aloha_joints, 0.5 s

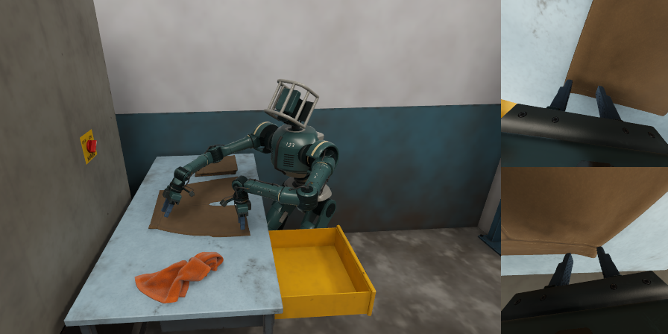R joints 76 19 -72 53 -129 71 -136, 709 -190 863, 48 -9 -87, 18 98 0, 46. L joints 81 31 -86 98 82 -90 41, 461 105 847, 0 0 -100, -43 -90 0, 45. Torso joints 325. Base. Camera 1163 1116 1686, -55 -73 -41, -80 60 -1
[1.406, 0.543, -1.497, 1.706, 1.429, -1.578, 0.715, 0.41, 1.334, 0.330, -1.255, 0.920, -2.243, 1.239, -2.365, 0.41, 0.325, 0.000, 0.000, 0.000]

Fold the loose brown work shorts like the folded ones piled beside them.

[1.381, 0.547, -1.512, 1.701, 1.404, -1.550, 0.636, 0.41, 1.337, 0.158, -1.277, 0.607, -2.281, 1.071, -2.413, 0.41, 0.325, 0.000, 0.000, 0.000]
